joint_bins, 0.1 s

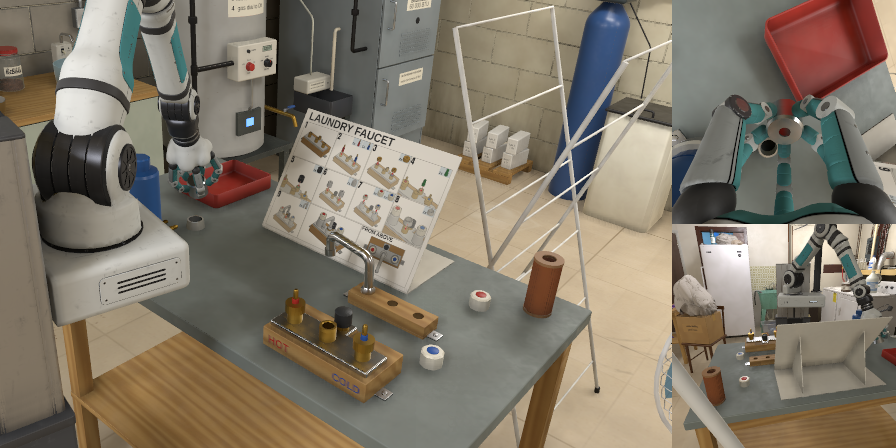R joints -48 35 114 -1 5 117, 460 441 943, 31 33 -89, 40 -90 -20, 41, tips 0 -27 146, 27 -9 147, 17 23 146, -16 23 146, -26 -8 147. Torso joints 756. Base. Camera -242 -914 1609, 58 68 -45, 78 -62 6

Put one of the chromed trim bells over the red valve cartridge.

134 125 140 129 107 128 41 128 128 128 128 128 128 128 128 128 128 128 128 128 128 128 128 128 128 128
